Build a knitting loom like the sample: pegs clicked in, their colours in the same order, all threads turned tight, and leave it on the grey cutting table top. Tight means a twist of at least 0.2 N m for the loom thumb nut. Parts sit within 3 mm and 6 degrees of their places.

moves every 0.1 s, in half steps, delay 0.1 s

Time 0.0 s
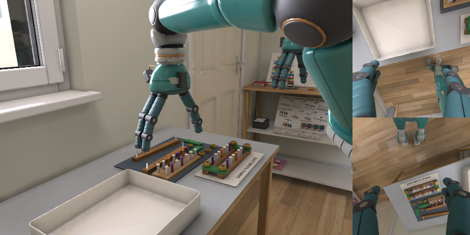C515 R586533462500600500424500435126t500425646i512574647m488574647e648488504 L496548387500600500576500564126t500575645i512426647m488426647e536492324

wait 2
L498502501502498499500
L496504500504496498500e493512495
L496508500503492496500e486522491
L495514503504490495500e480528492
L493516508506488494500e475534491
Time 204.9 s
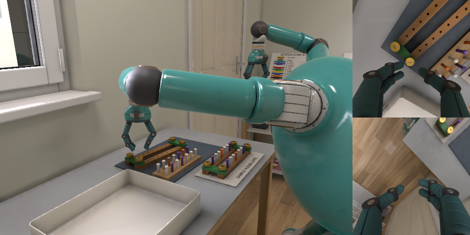C515 R588549565500600500403500475029t500476645i512523647m488523647e658513576 L464588477500600500600500503030t500524645i512477647m488477647e481525405

hold
L520500510t500496500i500505500m500505500
L544502524500502500500t500495500
L567504538500506500500i500505500
L583504547500508500500t500497499i500503499m500503499e500492539
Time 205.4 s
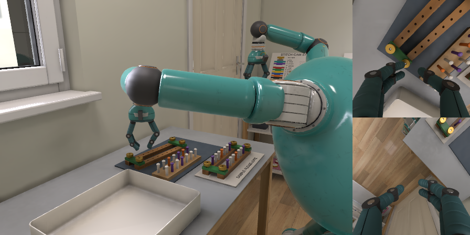C515 R587549565500600500403500475029t500476645i512523647m488523647e658513577 L471588481500600500600500502023t500520645i512481647m488481647e481525408

L594504550500508500500t500499500i500501500m500501500
L596504550500506500500
L594506550500506498500
L592506551500508498500
L582508545500506500500
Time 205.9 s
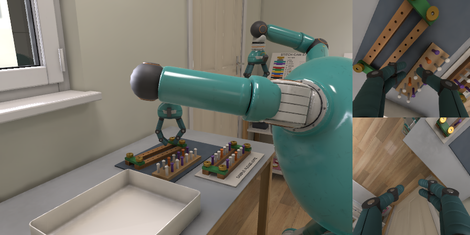C515 R587549565500600500403500475029t500476645i512523647m488523647e658513577 L496590495500600500600500495020t500519645i512482647m488482647e483525424

L566510534500504500500
L537514519
L511514506e501502506
L500512500e500498498
hold
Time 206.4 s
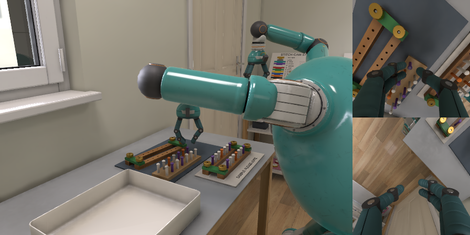C515 R587549565500600500403500475029t500476645i512523647m488523647e658513576 L508593501500600500600500492020t500519645i512482647m488482647e484526431

L500502500
hold
hold
L500520500
L500536500
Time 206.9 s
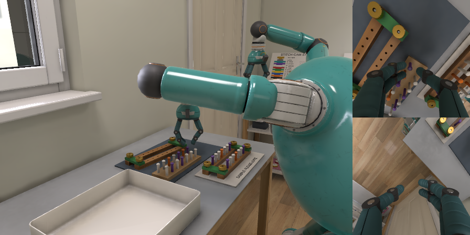C515 R587549565500600500403500475029t500476645i512523647m488523647e658513577 L508595501500600500600500492020t500519645i512482647m488482647e484527431

L500534500
L502522500
L502512500
L500506500
hold
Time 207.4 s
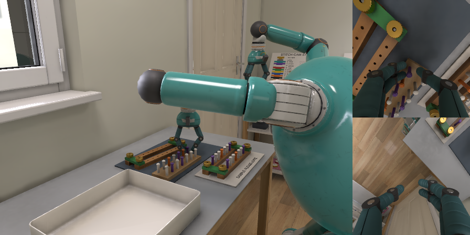C515 R587549565500600500403500475029t500476645i512523647m488523647e658513577 L508601501500600500600500492020t500519645i512482647m488482647e484530432

hold
hold
L500500502
hold
L500500502
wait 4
Lt500495500m500506499
hold
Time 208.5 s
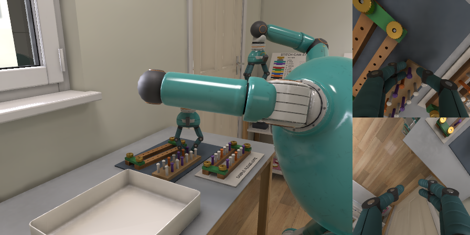C515 R587549565500600500403500475029t500476645i512523647m488523647e658513577 L508601501500600500600500492020t500519645i512482647m488482647e484530432

Lt500494500m500506499
Lt500494499m500506499
Lt500493499m500506499
Lt500493499m500506499
Lt500493498m500506498
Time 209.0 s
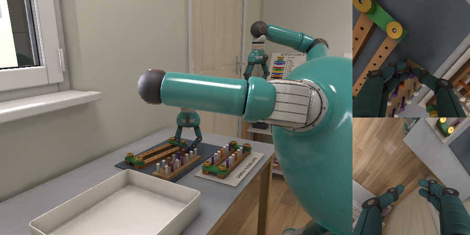C515 R587549565500600500403500475029t500476645i512523647m488523647e658513576 L508601501500600500600500492007t500510645i512482647m488490646e484530432

Lt500492498m500507497
L500500502t500492498m500508497
Lt500491497
Lm500508497
L500500500t500492495m500508497
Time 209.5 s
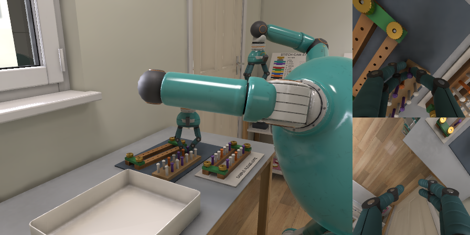C515 R587549565500600500403500475029t500476645i512523647m488523647e658513576 L508601501500600500600500492004t500506645i512482647m488489647e484530432

L500498500
L498488500
L498474500
L500456500
L496444503
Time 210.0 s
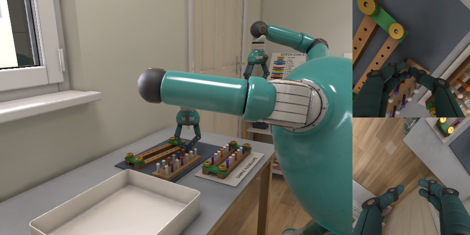C515 R587549565500600500403500475029t500476645i512523647m488523647e658513577 L508597501500600500600500492003t500505644i512482647m488488647e484527432

L483440518499500504500
L467448537496500509500
L454472554490502512500
L447498562489500515500
L462526544494500511500
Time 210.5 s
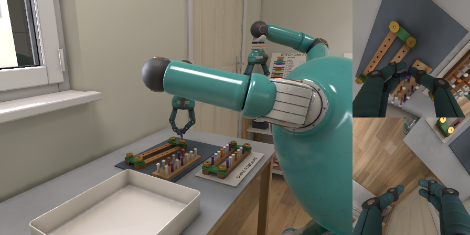C515 R587549565500600500403500475029t500476645i512523647m488523647e658513577 L500585510493600495599506491003t500505643i512482647m488488647e489523443

L483540518
L495532503e502508508
L498520500e500502502
hold
L500504500
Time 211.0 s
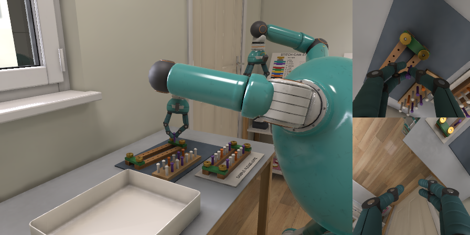C515 R587549565500600500403500475029t500476645i512523647m488523647e658514577 L496592515490599493599510491003t500505643i512482647m488488647e490525445

hold
hold
hold
L504514499493500506500
L508524500486500511500
L509522502490500510500
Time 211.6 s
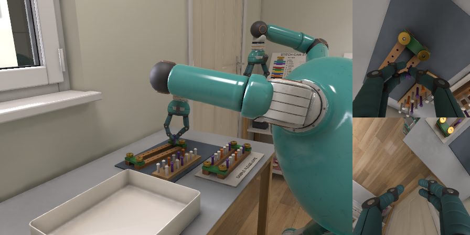C515 R587549565500600500403500475029t500476645i512523647m488523647e658513577 L496595515486598488599513491003t500505643i512482647m488488647e492526449

L504516501
L500510498498500500500
hold
hold
hold
hold
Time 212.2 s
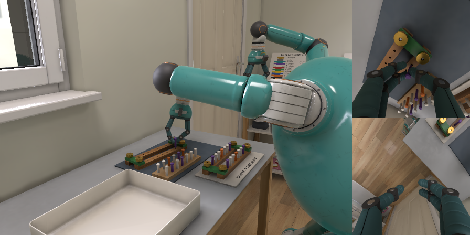C515 R587549565500600500403500475029t500476645i512523647m488523647e658513577 L497597515484598486598515490003t500505643i512482647m488488647e492527451

L502504500
L502506502
L500508502
L500506500
L500504500
hold
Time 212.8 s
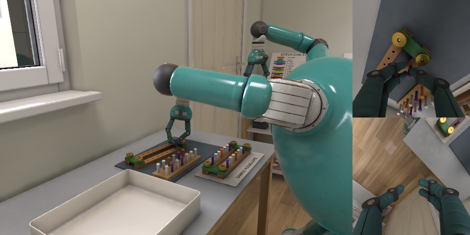C515 R587549565500600500403500475029t500476645i512523647m488523647e658513577 L497598515484598486598515490003t500505643i512482647m488488647e492528451

hold
L500504500
L500506500
L500508500
L500508500
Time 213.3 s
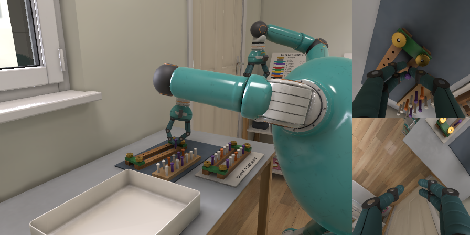C515 R587549565500600500403500475029t500476645i512523647m488523647e658513577 L497599515484598486598515490002t500504643i512482647m488488647e493528451

L500508500
hold
hold
hold
Lt500506501i500497500m500497500
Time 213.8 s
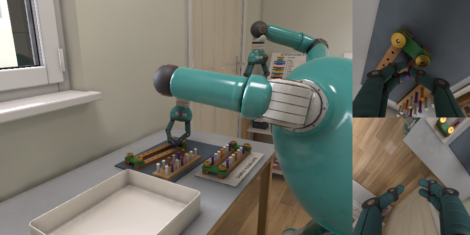C515 R587549565500600500403500475029t500476645i512523647m488523647e658513577 L497599515484598486598515490002t500504643i512482647m488488647e493529451

Lt500504500
Lt500504499m500497499
Lt500505499m500497499
Lt500507502m500496500
Lt500510503m500495501
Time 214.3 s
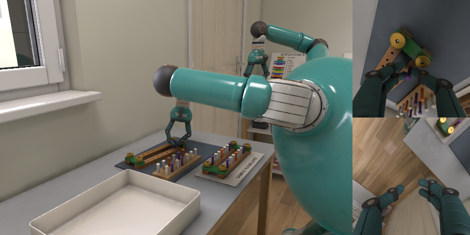C515 R587549565500600500403500475029t500476645i512523647m488523647e658513577 L497600515484598486598515490012t500510642i512479647m488484646e492529451

Lm500495501
Lm500497500
hold
hold
hold
L500482498508500490500t500501500i500502500m500502500
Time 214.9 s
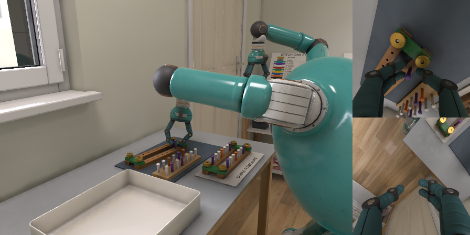C515 R587549565500600500403500475029t500476645i512523647m488523647e658513577 L497600515484598486598515490023t500519645i512479647m488479647e492529451

L498466498515500483500
L487460495518500480500
L476466495516500480500
L468482494509500486500
L467500497
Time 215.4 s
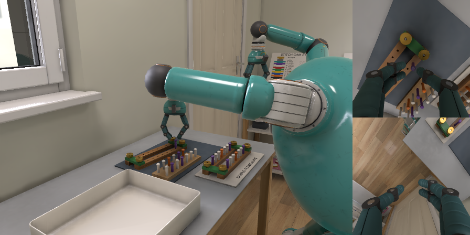C515 R587549565500600500403500475029t500476645i512523647m488523647e658513577 L493592514500600500600500491022t500520645i512481647m488481647e487528440

L479510498
L494512499
L500508500
Lt500501501
Lt500502501
